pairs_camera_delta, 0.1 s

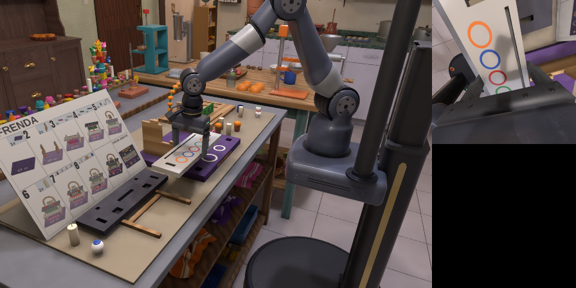R -84 17 1037, -7 89 45, -91 -24 34, 92. Base. Camera 595, 4 -90 -44

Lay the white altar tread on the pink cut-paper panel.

position x=+4 y=-31 z=+41 rotation rx=+0.3 ry=-0.2 rz=+0.5 grip=-10
